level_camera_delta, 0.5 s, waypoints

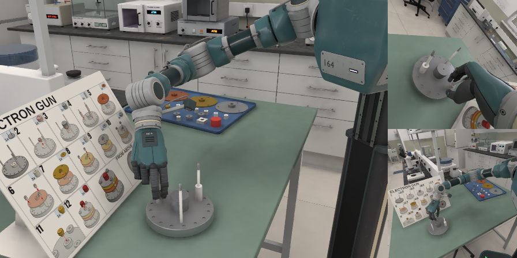R -83 469 711, 2 100 -4, 14 -4 -99, 19, tips 15 31 124, 23 64 125, 5 66 125, -10 42 57, -22 41 51. Base. Camera 523, 0 41 91, 100 1 0

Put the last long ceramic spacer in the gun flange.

R500451500500500500505t500497500i500502500m501501500r500498509l501498507 B500500500
